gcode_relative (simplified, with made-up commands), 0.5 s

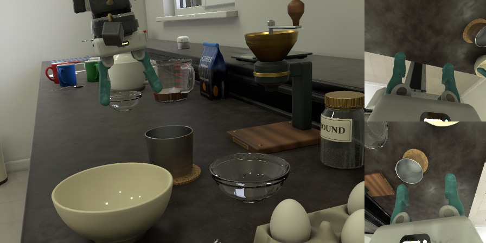R 412 -177 156, 11 -1 -99, -99 -3 -11, 72. L 401 36 227, 0 0 -100, 0 -100 0, 72. Camera 298 -800 263, 29 92 -25, 95 -32 -7

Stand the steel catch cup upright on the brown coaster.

M2
